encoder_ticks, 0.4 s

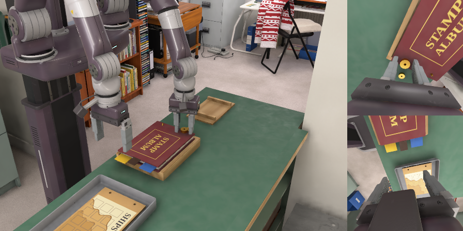R joints 11 26 35 94 1 24 -101, 428 -260 166, 1 0 -100, 100 0 1, 94. L joints -20 52 31 69 0 28 128, 482 32 70, 0 0 -100, -95 -31 0, 38. Torso joints 859. Base. Camera 1049 -892 747, -48 72 -50, 84 55 -1
2174,2343,2449,3116,2055,2326,895,94,1817,2640,2397,2830,2051,2369,3504,38,859,0,0,2048

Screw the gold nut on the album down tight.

2174,2343,2449,3116,2055,2325,894,94,1817,2638,2398,2832,2048,2365,3924,1,859,0,0,2048
